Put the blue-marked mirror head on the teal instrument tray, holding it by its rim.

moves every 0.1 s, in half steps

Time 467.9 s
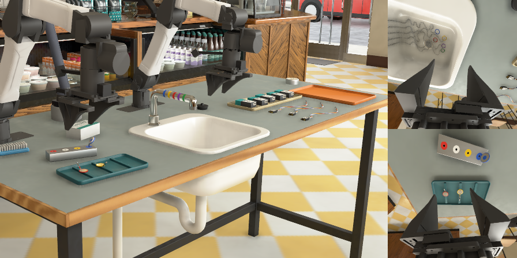C515 R433596590498600502560499580075 L521598709498600500560501580075

hold
R501500502500496500500
R500500504501492502495
R501500511500484504500
R506502520501472506494
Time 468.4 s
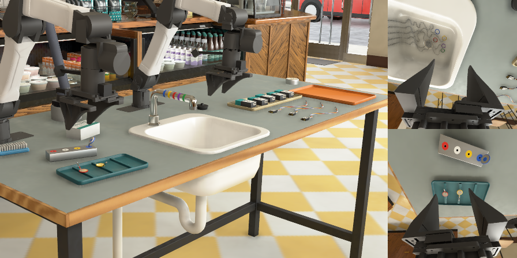C515 R433596591497600502556500583070 L521598709498600500560501580075

R507504526499464507500
R505504527500462509496
R502504526501460511500
R504504525501460511496
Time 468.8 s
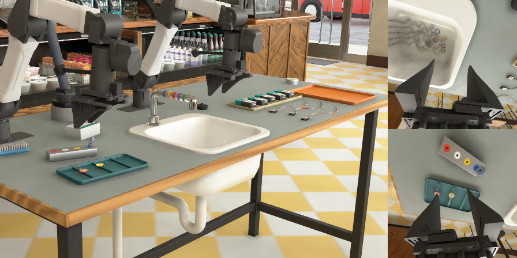C515 R435597596492600501533502594063 L522598709498600500560501580075

R506506524501460511500
R505506522501460511496
R503506523500460509500
R504506525498460510496
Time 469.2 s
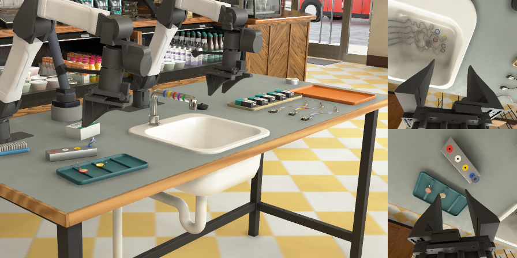C515 R436597600486599498506503600055 L521598709498600500560501580075

R503508528499460512500
R504506525500460509497
R502508526500460509500
R500512527501460511497
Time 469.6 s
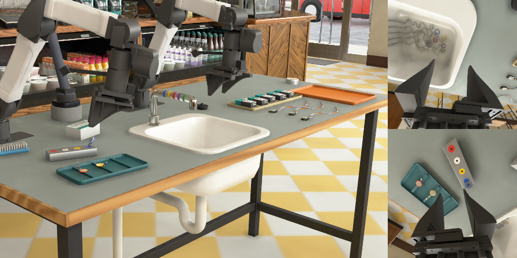C515 R437599606481598494478502598048 L522598709498600500560501580075

R502518530500462509500
R504528534499464507500
R503532532498470505500
R504526525499478503500
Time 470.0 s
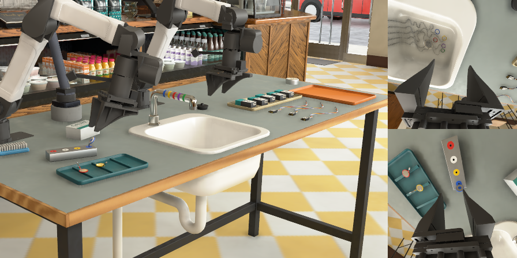C515 R437604612477597489456500590045 L521598709498600500560501580075

R503514514498488501500
R501506506
R501500502
hold
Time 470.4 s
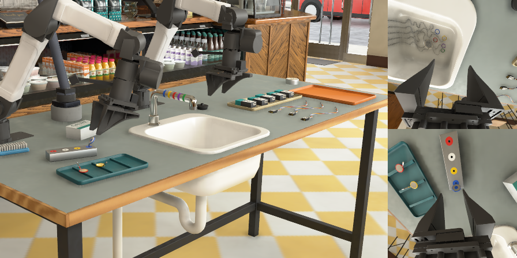C515 R438607614477597488452499587045 L521598709498600500560501580075

R502498499499498498497
R499504503
R497512506
R492522506500500500493
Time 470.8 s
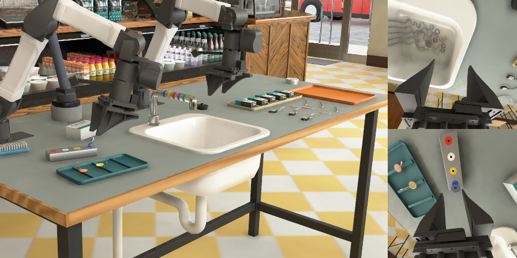C515 R437608615477597488451499587042 L521598709498600500560501580075

R489528506499500498489
R491526505
R495522503499500498500
R498514501
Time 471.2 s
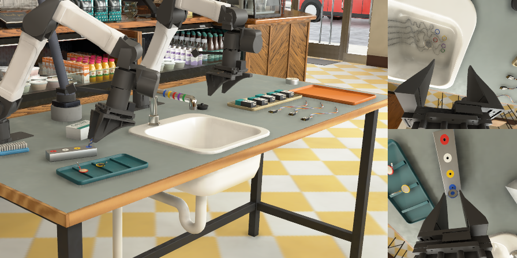C515 R435613616477597488451500587031 L521598709498600500560501580075

hold
hold
hold
R500500500500500500497
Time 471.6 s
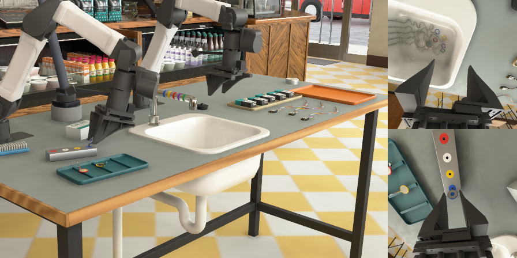C515 R435614616477597488451499587031 L521598709498600500560501580075

hold
hold
R501500502499500498497
hold
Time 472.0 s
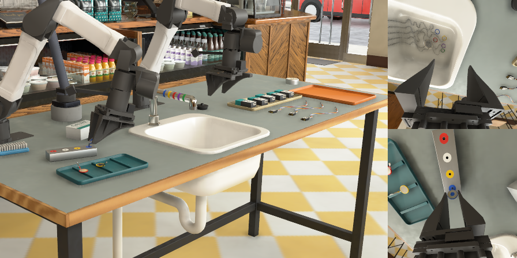C515 R435614616477597488451500587025 L521598709498600500560501580075

R500500500500500500497
hold
R501498502500500500497
hold
R502498499
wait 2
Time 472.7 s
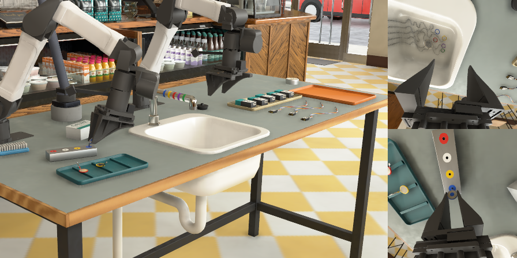C515 R435614616477597488451500587021 L521598709498600500560501580075

R501490502
R501482502
R500468500
R500456500499500498500
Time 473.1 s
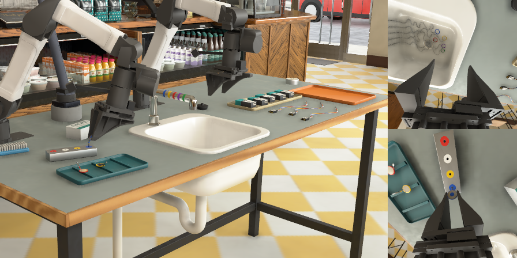C515 R435610616477596488451499587021 L521598709498600500560501580075

R507454496502500495500
R514462488505500488500
R527474479510498481500
R538480469516496474500
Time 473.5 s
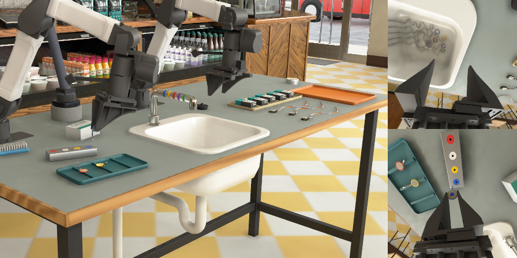C515 R439605613485599492450499587021 L521598709498600500560501580075

R547486460517496468500
R549490459518496466500
R551492460520496465500
R553492459522496464500
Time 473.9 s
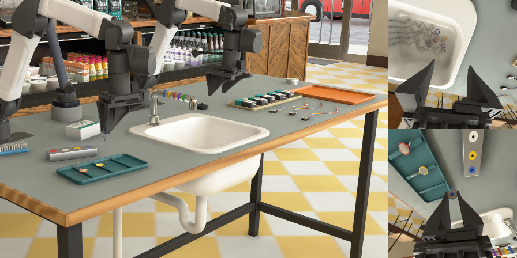C515 R448604605507600506448498585021 L521598709498600500560501580075

R555492458520496465500
R554498456520496465500
R550510458521496467500
R549518459521496467500
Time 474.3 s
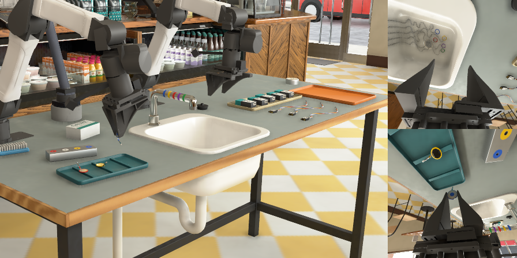C515 R458604597530593521445499584021 L521598709498600500560501580075

R549520459519496468500
R545518461518498470500
R537512467514498475500
R527508477509498482500
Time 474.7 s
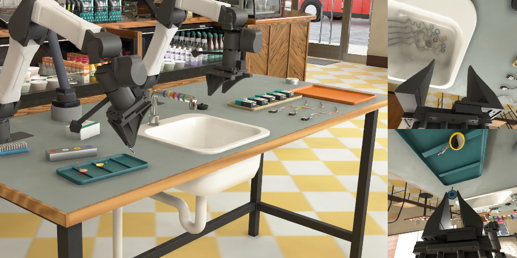C515 R465607590545583531444500583021 L521598709498600500560501580075

R516506487
R508504494
hold
hold
R503512496
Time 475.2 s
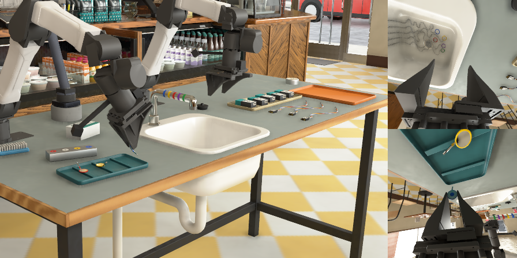C515 R466608590547582532444500583021 L521598709498600500560501580075

R498522496
R494532497
R487538496
R485534492
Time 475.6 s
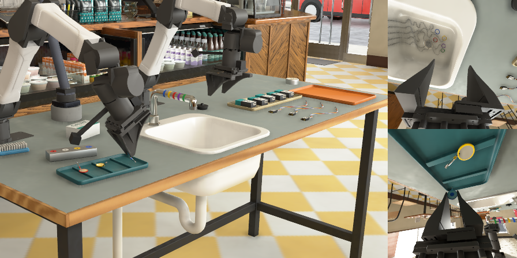C515 R465613589547582532444500583021 L521598709498600500560501580075

R480528488
R479524486
R478526489
R482524491
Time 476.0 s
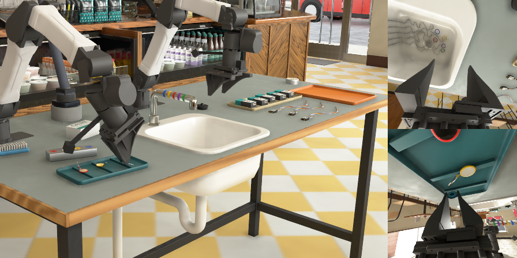C515 R462617586548581532443501582021 L521598709498600500560501580075

R486522494501500502496
R487518497500500504509
hold
hold
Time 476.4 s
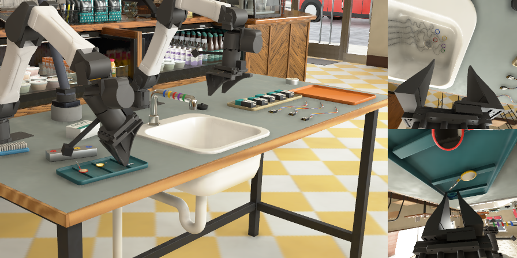C515 R461618586549581532443501582021 L521598709498600500560501580075

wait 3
R489518497
R489522497
R489520497
hold
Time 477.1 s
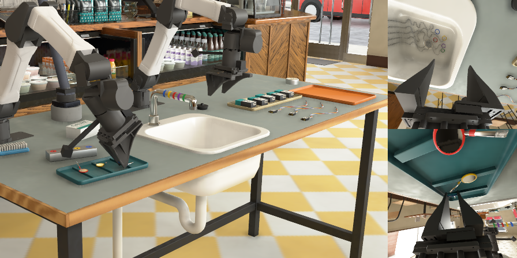C515 R461619586549581532443501582021 L521598709498600500560501580075

hold
R490516498500502504510
R490516498500500504506
R491516500502500504500
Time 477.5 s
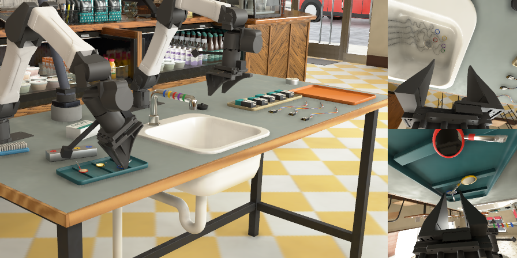C515 R460619586548581532443501582027 L521598709498600500560501580075

hold
R493506499
R493496499
R492482497
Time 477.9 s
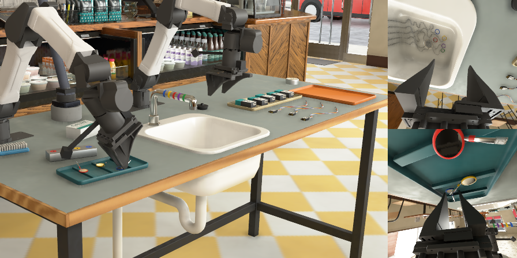C515 R460619586548581533443500582027 L521598709498600500560501580075

R493462495
R492438488498500501534
R488418481
R485414481496500497532
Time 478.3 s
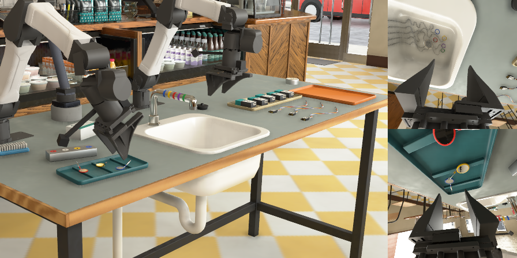C515 R458610585547582534443498582061 L521598709498600500560501580075

R486426487
R489450497
R496474500
hold
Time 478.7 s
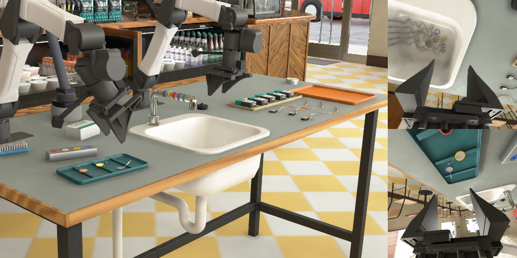C515 R456600583547582533443499582074 L521598709498600500560501580075

R501490497
hold
hold
hold
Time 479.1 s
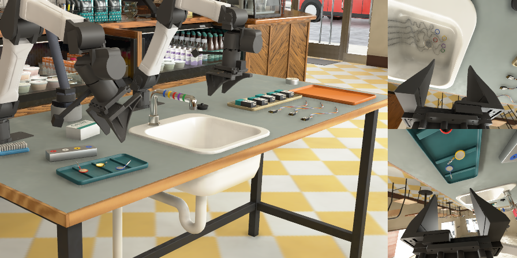C515 R456600583547582533443499582074 L521598709498600500560501580075

hold
hold
hold
hold
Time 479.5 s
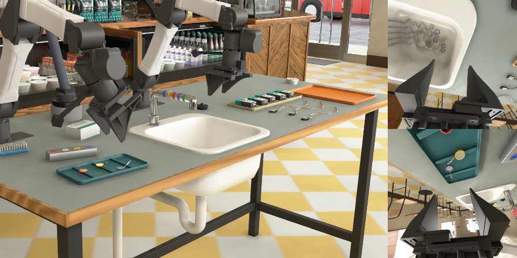C515 R456600583547582533443499582074 L521598709498600500560501580075

hold
hold
hold
hold
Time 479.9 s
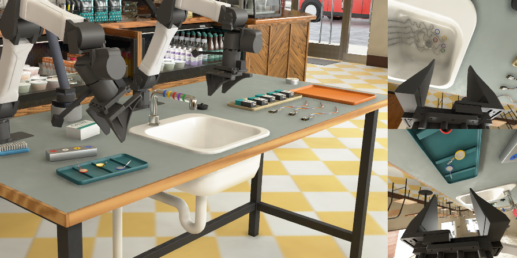C515 R456600583547582533443499582074 L521598709498600500560501580075

done
